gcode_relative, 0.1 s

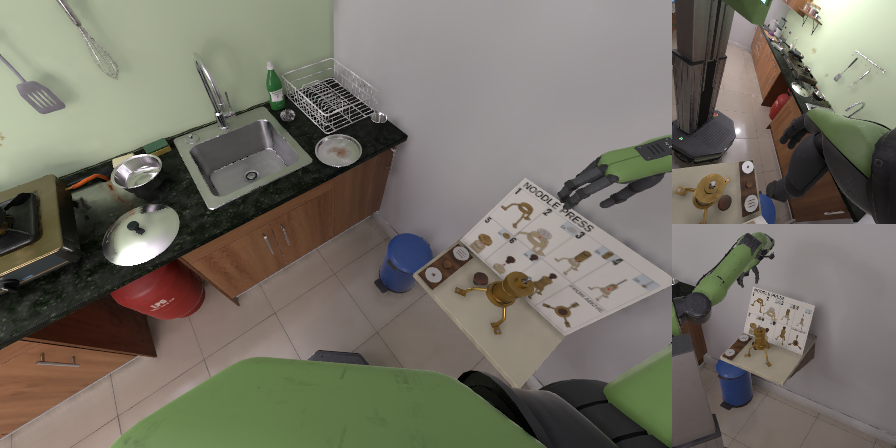R 458 -472 468, -1 2 -100, -3 100 2, 62, tips 15 8 125, 24 85 126, 7 85 125, -10 40 66. Base. Camera 119 5 863, 53 4 -84, 7 -100 0

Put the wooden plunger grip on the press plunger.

G91 G1 X0.0 Y-0.1 Z-9.8 A0.0 B0.0 C0.0 S62.2
